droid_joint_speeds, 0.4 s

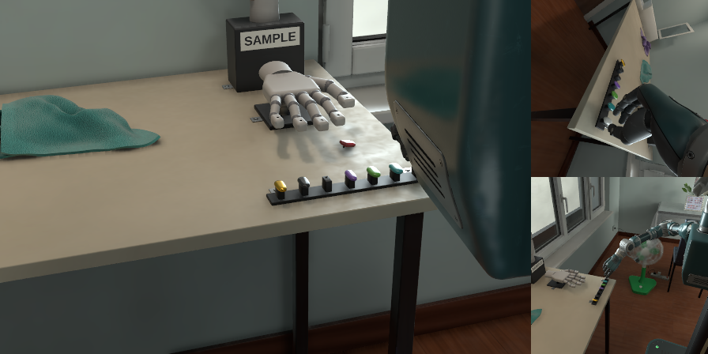R joints 59 56 -80 111 72 -33 -43, 518 -77 50, 47 4 -88, 3 100 6, 11, tips 18 26 124, 21 58 125, 5 46 118, -9 33 67, -20 34 61. Torso joints 641. Base. Camera -444 301 534, 88 -15 -46, -17 -98 -2

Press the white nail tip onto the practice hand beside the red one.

[-0.03, 0.00, -0.01, -0.02, -0.02, 0.03, -0.02, 0.88, 0.000, 0.000, 0.000, 0.000, 0.000, 0.000, 0.000, 0.000, 0.000, 0.000, 0.000, 0.000, 0.000, 0.000, 0.000, 0.000, 0.000, 0.000, 0.000]
